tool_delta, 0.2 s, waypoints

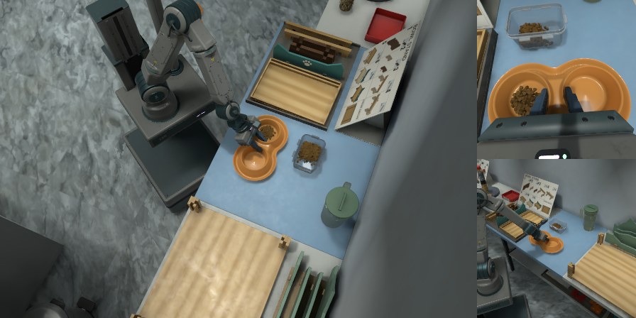R 35 1458 679, 54 80 -25, -41 0 -91, 35. Base. Camera 1502, -3 92 39, 100 4 0

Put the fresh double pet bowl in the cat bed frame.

R521510472500500500490 B500500500
